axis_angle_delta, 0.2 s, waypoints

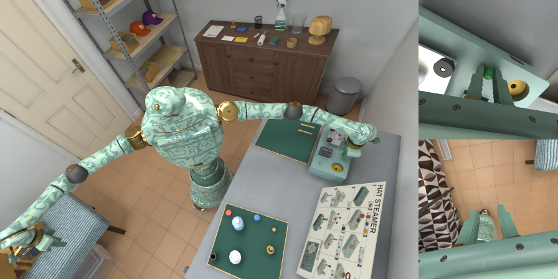R 459 -647 233, 0 0 -100, -57 -82 0, 32. L 345 750 88, 1 1 -100, 89 -45 0, 17. Base. Camera 721 163 1072, -58 -5 -81, 18 96 -19

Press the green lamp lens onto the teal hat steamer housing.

right position: 0.1 0.3 0.1; rotation: 0.81 0.12 0.58 0.4
left position: 0.0 0.1 0.2; rotation: -0.71 0.66 -0.25 0.7; gripper: 0.9
base: 0.0 0.0 -0.1
